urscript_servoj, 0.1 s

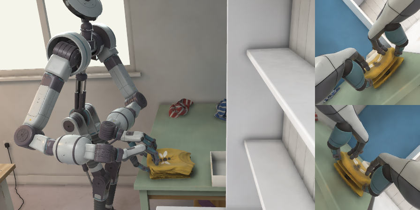R joints -11 36 18 105 99 -40 -76, 526 -442 852, 54 19 -82, 63 55 55, 32, tips 21 32 153, 30 85 154, 6 84 154. L joints 44 -9 -91 88 -38 -103 79, 481 -323 855, 54 18 -82, -84 3 -54, 31, tips 21 -32 153, 30 -84 155, 6 -84 155. Torso joints 549. Base. Camera 970 -1756 1685, -27 90 -35, 96 26 -7
servoj([-0.1971, 0.6287, 0.3186, 1.8382, 1.7195, -0.6974, -1.3247]) # right
rq_move(187) # right
set_thumb([0.021, 0.032, 0.153]) # right
set_index([0.030, 0.085, 0.154]) # right
set_middle([0.006, 0.084, 0.154]) # right
servoj([0.7737, -0.1497, -1.5827, 1.5338, -0.6648, -1.7934, 1.3763]) # left
rq_move(188) # left
set_thumb([0.021, -0.032, 0.153]) # left
set_index([0.030, -0.084, 0.155]) # left
set_middle([0.006, -0.084, 0.155]) # left
set_torso([0.549])
set_base([0.000, 0.000, 0.0000])

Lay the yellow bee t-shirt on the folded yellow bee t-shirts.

servoj([-0.2150, 0.6422, 0.3309, 1.8569, 1.7128, -0.6971, -1.3006]) # right
rq_move(190) # right
set_thumb([0.021, 0.032, 0.154]) # right
set_index([0.030, 0.084, 0.155]) # right
set_middle([0.006, 0.084, 0.155]) # right
servoj([0.7703, -0.1510, -1.5790, 1.5531, -0.6628, -1.8062, 1.3654]) # left
set_index([0.030, -0.083, 0.155]) # left
set_middle([0.006, -0.083, 0.154]) # left
set_base([0.000, 0.000, -0.0001])
